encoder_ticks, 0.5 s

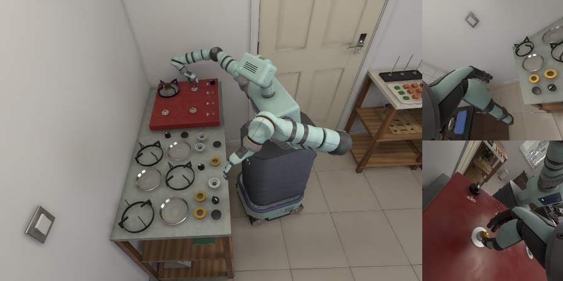R joints 86 97 -91 61 -113 146 -39, 383 -582 98, 1 1 -100, -78 62 0, 21, tips 13 24 104, 20 57 105, 5 58 104. L joints 62 134 -19 106 144 -94 59, 400 426 385, 0 0 -100, -97 -26 0, 81, tips 13 10 103, 18 -89 104, 3 -90 105. Torso joints 156. Base. Camera 564 926 1118, -11 -67 -73, -96 26 -9
3023,3147,1012,2745,762,3710,1610,21,13,24,104,20,57,105,5,58,104,2755,3569,1830,3258,3687,982,2720,81,13,10,103,18,-89,104,3,-90,105,156,0,0,2048

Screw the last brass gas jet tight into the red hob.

3141,3184,930,2991,507,3654,1258,21,13,23,105,20,56,106,5,56,105,2755,3569,1830,3258,3687,982,2720,81,13,10,103,18,-89,104,3,-90,105,156,0,0,2048
